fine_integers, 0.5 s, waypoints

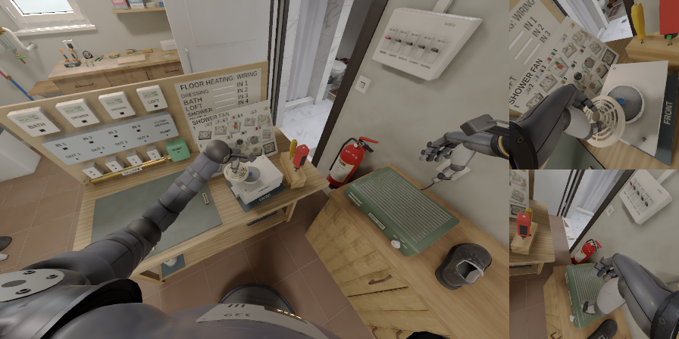R 471 -401 388, 0 0 -100, 99 -14 0, 61, tips 16 9 124, 21 85 125, 4 85 125, -13 85 122, -27 87 109. L 585 154 161, 0 0 -100, -100 4 0, 10, tips 15 -29 125, 15 -64 126, 7 -45 63, -10 -42 56, -22 -41 51. Base. Head 8 50. Camera 126 11 717, 64 9 -77, 14 -99 0
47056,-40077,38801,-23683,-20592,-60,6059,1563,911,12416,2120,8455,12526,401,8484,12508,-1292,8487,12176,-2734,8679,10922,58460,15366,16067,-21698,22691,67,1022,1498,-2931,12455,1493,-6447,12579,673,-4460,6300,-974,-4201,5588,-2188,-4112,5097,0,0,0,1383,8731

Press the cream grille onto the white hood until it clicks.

47053,-40071,38803,-23675,-20590,-69,6076,1546,904,12412,2124,8458,12523,405,8488,12504,-1289,8502,12177,-2715,8600,10908,60391,9548,15648,-21391,23040,60,0,1605,-4471,12038,1718,-4929,12140,670,-4463,6293,-987,-4184,5642,-2143,-4087,5148,-1,9,1,1373,8730
